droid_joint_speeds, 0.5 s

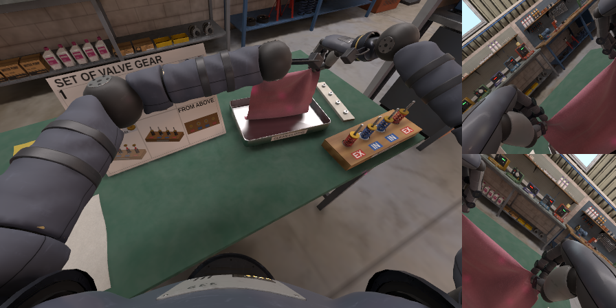R joints 71 52 -60 82 79 -43 -4, 705 -272 200, 34 17 -93, 82 43 38, 0, tips 17 43 122, 22 57 126, 4 52 124, -12 50 122, -28 52 109. L joints 84 2 -82 81 25 -86 80, 653 -86 201, 38 2 -93, -92 -6 -38, 0, tips 16 -42 123, 22 -56 126, 4 -53 124, -12 -49 122, -27 -51 110. Torso joints 688. Base. Head 0 55. Camera 122 0 539, 57 0 -82, 0 -100 0

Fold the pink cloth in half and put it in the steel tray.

[-0.11, 0.14, -0.02, 0.19, -0.04, 0.02, 0.09, 1.00, 0.000, 0.000, 0.000, 0.000, 0.000, 0.000, 0.000, 0.000, 0.000, 0.000, 0.000, 0.000, 0.000, 0.000, 0.000, -0.06, -0.01, -0.06, 0.13, 0.02, -0.10, 0.11, 1.00, 0.000, 0.000, 0.000, 0.000, 0.000, 0.000, 0.000, 0.000, 0.000, 0.000, 0.000, 0.000, 0.000, 0.000, 0.000, 0.000, 0.000, 0.000, 0.000, 0.00, 0.00]
